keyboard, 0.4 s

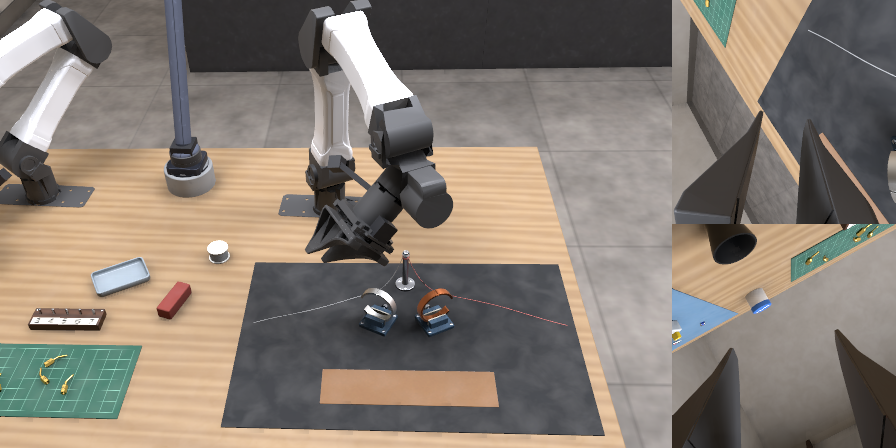R -688 752 967, 17 46 -87, 95 -32 2, 75. L -56 724 821, -65 68 -33, 66 72 20, 32. Camera 870, -3 63 77, 100 4 0

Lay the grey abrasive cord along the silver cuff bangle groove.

L> a24 f8 s1 k9 e20 l12
